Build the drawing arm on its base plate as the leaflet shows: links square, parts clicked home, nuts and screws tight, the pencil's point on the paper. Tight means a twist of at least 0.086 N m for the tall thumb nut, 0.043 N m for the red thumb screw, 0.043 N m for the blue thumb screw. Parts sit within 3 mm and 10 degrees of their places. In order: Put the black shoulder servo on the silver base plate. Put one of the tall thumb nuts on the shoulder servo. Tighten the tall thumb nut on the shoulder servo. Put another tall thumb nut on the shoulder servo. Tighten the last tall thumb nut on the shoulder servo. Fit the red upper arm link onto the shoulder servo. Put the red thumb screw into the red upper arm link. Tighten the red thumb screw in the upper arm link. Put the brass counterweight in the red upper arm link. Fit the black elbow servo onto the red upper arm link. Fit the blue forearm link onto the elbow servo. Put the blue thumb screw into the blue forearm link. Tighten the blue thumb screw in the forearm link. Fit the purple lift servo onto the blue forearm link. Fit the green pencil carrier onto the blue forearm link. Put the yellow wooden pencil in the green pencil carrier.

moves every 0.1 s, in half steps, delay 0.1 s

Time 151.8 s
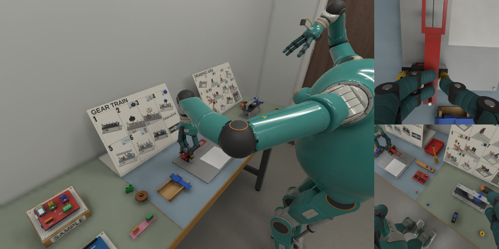C531 R633547499438578496506510599126t500425646i512574647m488574647e715545540 L501627414503600498576497436004t500512646i512491646m488491646e532569348

Li500494502
Li500494502
L499504502m500493502
L500488500
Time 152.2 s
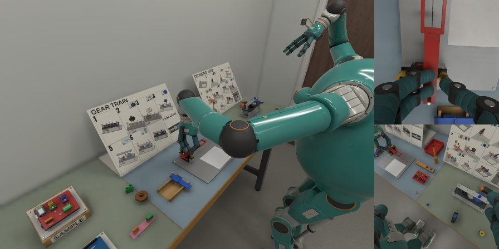C531 R633546499438578496506509599126t500425646i512574647m488574647e715544540 L501627414503600498576497436006t500512646i512490647m488490647e532569348

L500472500m500493502
L500476500i500501499m500500499
Li500503498m500504498
Li500504498m500505498
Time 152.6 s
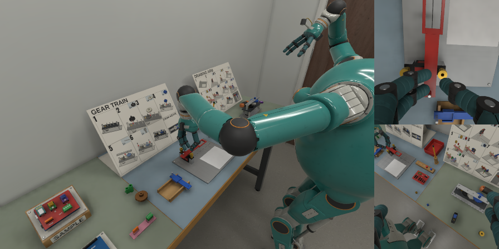C531 R633546499438578496506509599126t500425646i512574647m488574647e715544540 L501623414503600498576497436010t500512646i512486648m488484648e532567347

Lm500504499
L500500500i500501500m500502500
Lt500509503i500492503m500492503
Lt500527506i500474505m500474505
Lt500546504i500451503m500451503
